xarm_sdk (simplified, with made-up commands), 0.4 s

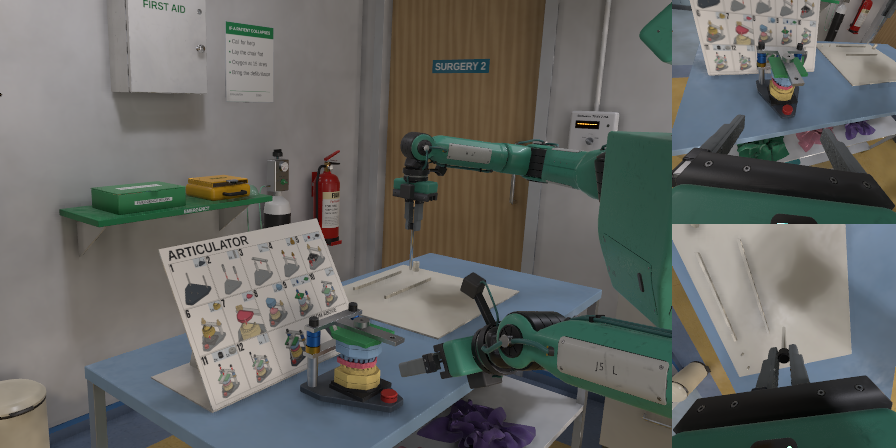R 500 -504 216, 1 -1 -100, -80 60 -1, 15. L 468 193 150, 50 -70 -50, -82 -58 -1, 107. Base. Camera 538 1056 540, 10 -97 -21, -99 -11 3
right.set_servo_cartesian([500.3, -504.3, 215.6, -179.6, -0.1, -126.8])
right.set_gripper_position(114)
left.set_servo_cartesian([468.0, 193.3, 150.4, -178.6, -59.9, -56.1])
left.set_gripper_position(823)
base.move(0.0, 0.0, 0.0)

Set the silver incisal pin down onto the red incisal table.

right.set_servo_cartesian([508.5, -401.5, 226.8, -179.9, 0.0, -110.3])
right.set_gripper_position(0)
left.set_servo_cartesian([468.0, 193.4, 150.2, -178.7, -60.0, -56.0])
base.move(-0.1, -0.1, 0.0)
